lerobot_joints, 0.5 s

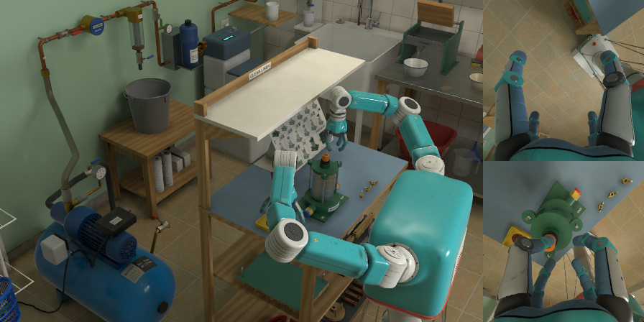R joints 87 80 -57 101 -73 106 59, 437 -355 286, 1 1 -100, -97 24 -1, 42, tips 0 -27 123, 27 0 123, 0 28 123, -27 0 123. L joints 105 59 -67 102 -66 102 -20, 417 180 312, 0 0 -100, 0 -100 0, 126, tips 0 73 123, 73 0 123, 0 -73 123, -73 0 123. Torso joints 397. Base. Camera -156 1532 1486, 39 -74 -55, -88 -47 0
{"right_j1.pos": 87.1, "right_j2.pos": 80.0, "right_j3.pos": -57.2, "right_j4.pos": 101.3, "right_j5.pos": -72.9, "right_j6.pos": 105.6, "right_j7.pos": 58.6, "right_grip.pos": 33, "right_thumb_x.pos": 0.0, "right_thumb_y.pos": -27.4, "right_thumb_z.pos": 123.2, "right_index_x.pos": 27.3, "right_index_y.pos": 0.0, "right_index_z.pos": 122.7, "right_middle_x.pos": 0.0, "right_middle_y.pos": 27.9, "right_middle_z.pos": 122.8, "right_ring_x.pos": -27.4, "right_ring_y.pos": 0.0, "right_ring_z.pos": 122.8, "left_j1.pos": 105.2, "left_j2.pos": 59.0, "left_j3.pos": -67.5, "left_j4.pos": 102.0, "left_j5.pos": -65.6, "left_j6.pos": 101.7, "left_j7.pos": -20.4, "left_grip.pos": 100, "left_thumb_x.pos": 0.0, "left_thumb_y.pos": 72.7, "left_thumb_z.pos": 123.1, "left_index_x.pos": 72.8, "left_index_y.pos": 0.0, "left_index_z.pos": 123.1, "left_middle_x.pos": 0.0, "left_middle_y.pos": -72.8, "left_middle_z.pos": 123.1, "left_ring_x.pos": -72.8, "left_ring_y.pos": 0.0, "left_ring_z.pos": 123.1, "t1.pos": 396.7, "forward.pos": 0.0, "left.pos": 0.0, "turn_left.pos": 0.0}

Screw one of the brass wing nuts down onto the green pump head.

{"right_j1.pos": 76.0, "right_j2.pos": 103.4, "right_j3.pos": -55.2, "right_j4.pos": 115.9, "right_j5.pos": -67.9, "right_j6.pos": 97.5, "right_j7.pos": 14.9, "right_grip.pos": 34, "right_thumb_x.pos": 0.0, "right_thumb_y.pos": -27.1, "right_thumb_z.pos": 123.1, "right_index_x.pos": 28.1, "right_index_y.pos": 0.0, "right_index_z.pos": 122.7, "right_middle_x.pos": 0.0, "right_middle_y.pos": 28.3, "right_middle_z.pos": 122.8, "right_ring_x.pos": -27.7, "right_ring_y.pos": 0.0, "right_ring_z.pos": 122.6, "left_j1.pos": 105.1, "left_j2.pos": 59.0, "left_j3.pos": -67.5, "left_j4.pos": 102.1, "left_j5.pos": -65.7, "left_j6.pos": 101.7, "left_j7.pos": -20.4, "left_grip.pos": 100, "left_thumb_x.pos": 0.0, "left_thumb_y.pos": 72.7, "left_thumb_z.pos": 123.1, "left_index_x.pos": 72.8, "left_index_y.pos": 0.0, "left_index_z.pos": 123.1, "left_middle_x.pos": 0.0, "left_middle_y.pos": -72.8, "left_middle_z.pos": 123.1, "left_ring_x.pos": -72.8, "left_ring_y.pos": 0.0, "left_ring_z.pos": 123.1, "t1.pos": 397.2, "forward.pos": -0.1, "left.pos": -0.1, "turn_left.pos": 0.0}
